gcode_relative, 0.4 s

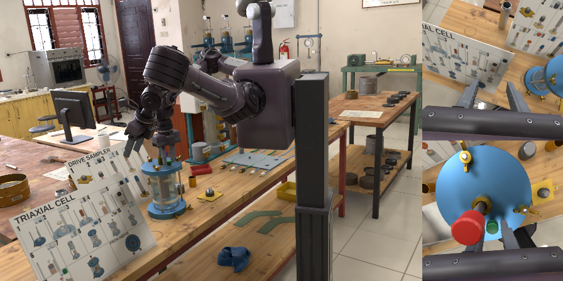R 480 -25 241, 0 0 -100, -49 -87 0, 28. L 457 248 375, 50 0 -87, 0 -100 0, 50. Base. Camera -298 1284 759, 39 -88 -28, -92 -38 -8

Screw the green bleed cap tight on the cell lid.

T1 G91 G1 X-0.1 Y0.0 Z0.6 A-0.1 B0.2 C42.7 S17.9
T2 G91 G1 X0.0 Y0.4 Z-0.1
